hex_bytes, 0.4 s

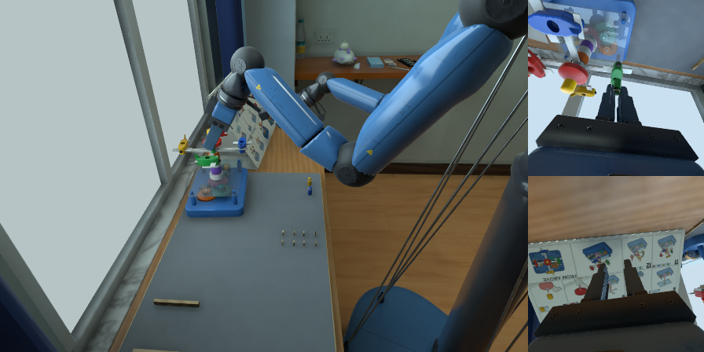R 39 534 1173, -75 66 2, -3 0 -100, 30. L -153 394 755, -49 87 4, -9 0 -100, 11. Base. Camera 1502, -2 55 83, 100 4 0

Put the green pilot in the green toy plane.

800800800800800800AF57707FA89A800800800FFF800800800
